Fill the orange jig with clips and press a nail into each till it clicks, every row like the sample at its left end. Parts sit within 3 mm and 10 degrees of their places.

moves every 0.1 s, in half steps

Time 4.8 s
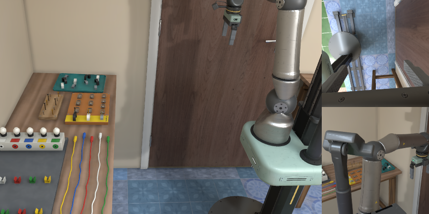C532 R590629617500600500489500599110e618559532

hold
B502500496
B509500487
B518500475
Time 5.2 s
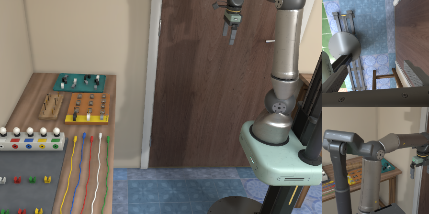C532 R590629618500600500492500600110e617559532

B527500462
B535501451
B542504441
B547506434
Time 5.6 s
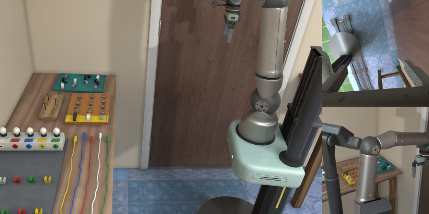C532 R590629622500600500508500600110e604559533

B551508429
B552511427
B552514427
B549517428
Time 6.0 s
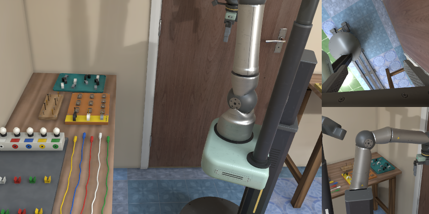C532 R590629625500600500530500595110e584559535

B545519432
B540519438
B533517447
B525515457
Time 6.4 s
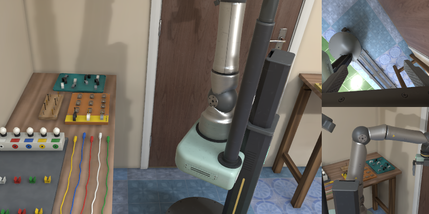C532 R592629623500600500547500589110e569559536

B517512468
B507505481
hold
hold
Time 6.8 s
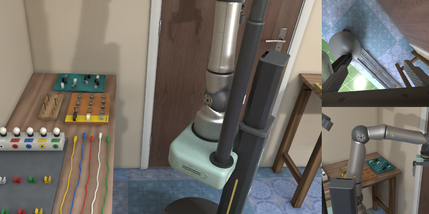C532 R594629622500600500551500586110e565559536

hold
hold
hold
hold
R472506503499494502500
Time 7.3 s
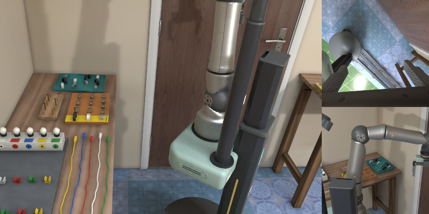C532 R594629622500600500551500586110e565559536

R441510506499488502500
R415516508499484502500
R396518507499482504500
R382520507499478504500
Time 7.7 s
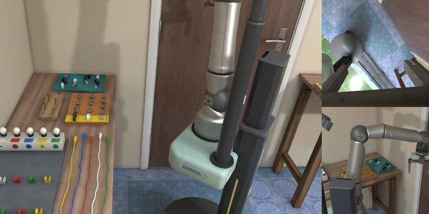C532 R576632623498600499540502591110e563559535

R378522505499476504500
R378524502498476506500
R377522499498478506500
R379520493499478504500
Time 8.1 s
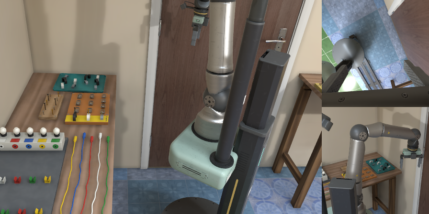C532 R549637623495600497523504597110e558559537

R380522489499476504500
R380522481500476507500
R381520475500478507500
R384518465501478506500
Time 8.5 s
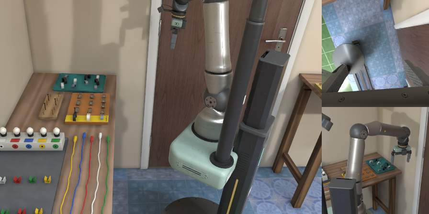C532 R522642619492600496505505600110e552560538

R387518457501476506500
R391514448500476507500
R390512445500476507500
R391512440501478506500
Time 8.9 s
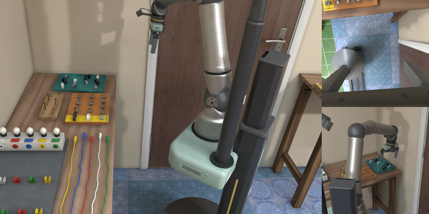C532 R497645608488599494487504599110e547561536

R393510437501478506500
R398508433501476506500
R399508432500476507500e467508488
R402508434500478507500
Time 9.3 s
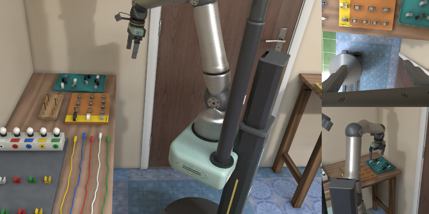C532 R474647594485599493469502595110e541563534

R410506437501480506500
R428504449502484504500
R448502462502490504500
R475502480501494503500
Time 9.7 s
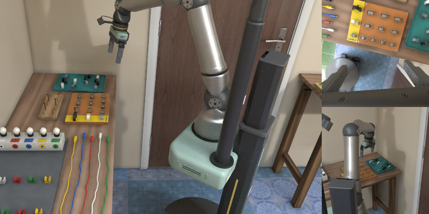C532 R457648582483598492458500591110e535564533

R492500494499498502500
R500500500
hold
hold
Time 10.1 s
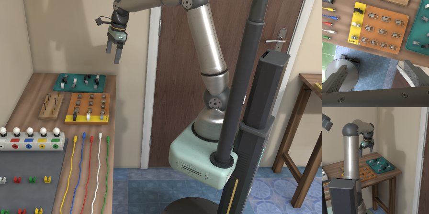C532 R456648581483598492457500590110e535564533

hold
R490518515503488499460
R480538530506472499460
R471558546508460498460
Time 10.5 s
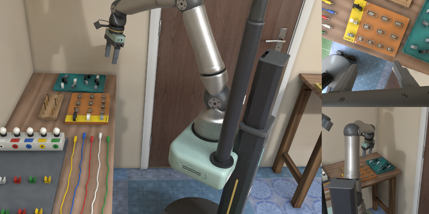C532 R453654586485598492445498583056e530567535

R467566552511454498460
R464572557511450498477
R464572557509448497500
R464572557509448497500
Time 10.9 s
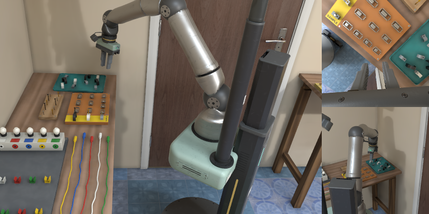C532 R445670598490599494417495555027e517577546

R462572556509448497500
R462572556508450496500
R464572557508450496500e450574546
R462572556507448497500
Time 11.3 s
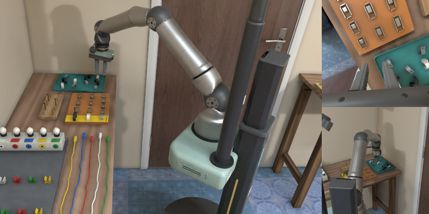C532 R437686611495600497402496519027e506592557

R462570556507448497500
R465572556506450494500
R466570550505454496500
R475562536502466497500
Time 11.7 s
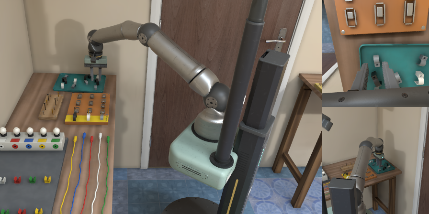C532 R430702623499600499402499482027e498613568

R487548523501480498500
R493526510
R498506503502498501500
hold
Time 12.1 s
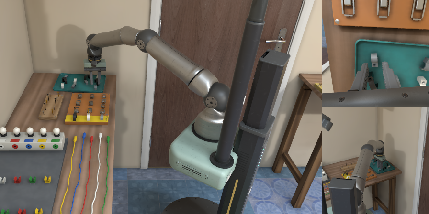C532 R428706624500600500403500476027e496621571

hold
R503510499500504500500
R504520498500508500500
R503524499
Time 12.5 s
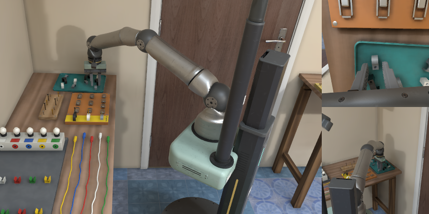C532 R429709624500600500402500479027e496621571

R500520500500504500500
R500512500
hold
hold
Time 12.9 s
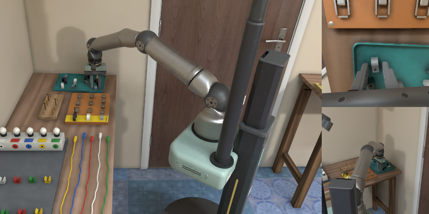C532 R429711624500600500402500480027e495622571

R500500500500500500480
hold
hold
hold
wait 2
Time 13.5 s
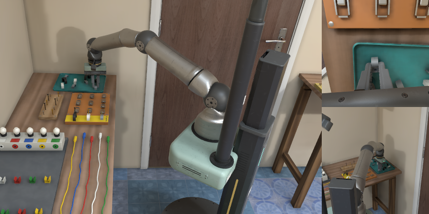C532 R429711624500600500402500480013e495622571

R504478491
R507458476
R515464445500502500500
R524484418501504498500
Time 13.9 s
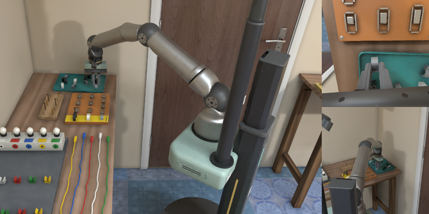C532 R431705616500600500402500482013e497612567

R531490405501504498500e511418437
R532492403500504500500e514428440
R532494403e518436445
R531494400498504499500e518444445
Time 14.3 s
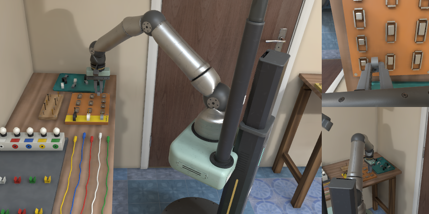C532 R438703594499600501401500484013e501596554

R530494402498504499500
R531494405498504499500
R531494405500504500500
R527498410
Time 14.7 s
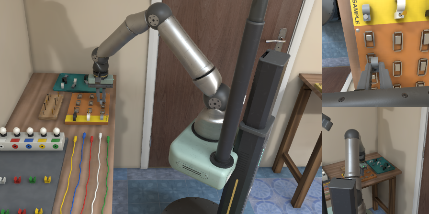C532 R445702573499600501401499487013e505585542

R521510430499502497500
R515520457
R506516480500502500500
hold
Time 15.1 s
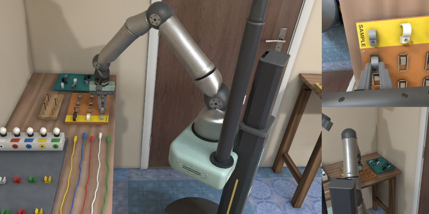C532 R448705564500600501401500489013e506583537

R500500500
hold
R500500500
R500506500
R500514500498500499500
